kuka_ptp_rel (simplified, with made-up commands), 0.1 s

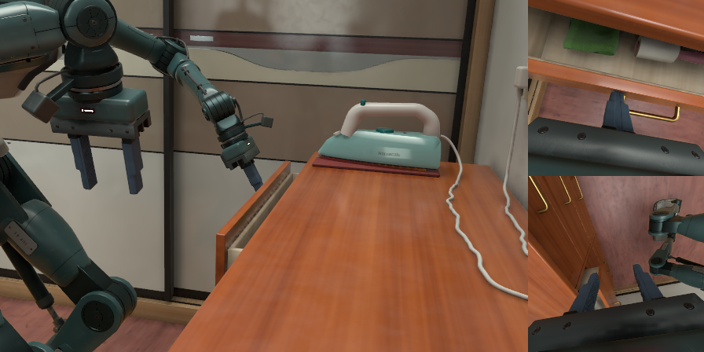R joints 49 60 -46 118 -94 93 -40, 395 -232 812, 0 26 -97, -100 0 0, 55. L joints 48 67 -77 112 37 -54 -120, 465 313 667, 50 1 -87, 0 -100 -1, 0. Torso joints 266. Base. Camera 738 -847 993, -22 95 -24, 97 23 4

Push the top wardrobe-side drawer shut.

L: PTP_REL {A1 0.71, A2 -1.63, A3 0.22, A4 -2.62, A5 0.44, A6 0.55, A7 -1.05}
